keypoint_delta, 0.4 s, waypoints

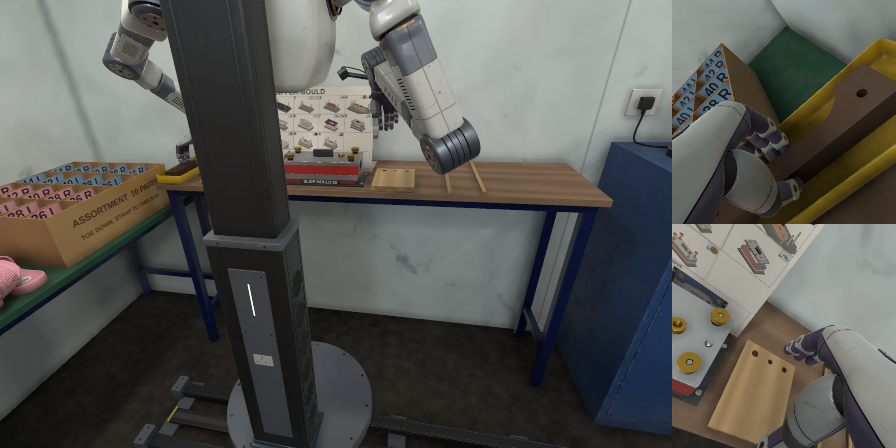R 123 230 1072, 0 100 0, 29 0 96, 96, tips 15 -12 123, 21 104 125, 4 106 125, -12 107 122, -28 104 102. L -592 384 1348, -10 99 2, 94 10 -32, 22, tips 15 -29 124, 20 -66 126, 4 -66 125, -13 -66 122, -28 -62 110. Base. Camera 1234, -2 45 89, 100 5 0

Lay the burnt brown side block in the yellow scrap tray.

R501500500t500501500i500501499m500500500r500499500l501500499 L500500500512501495490498503t500507500i500494500m500493500r500492499l500491500 B500500500
